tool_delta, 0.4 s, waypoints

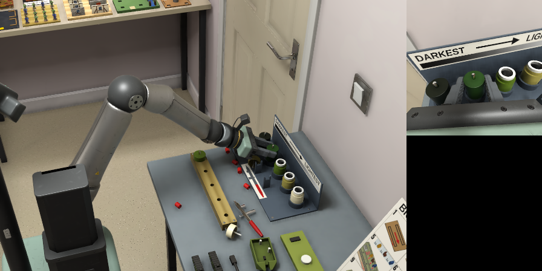R 229 1179 1366, 90 43 11, 13 0 -99, 39. Base. Camera 1241, 1 63 77, 100 -1 0

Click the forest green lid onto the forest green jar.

R486500507501495500493 B500500500
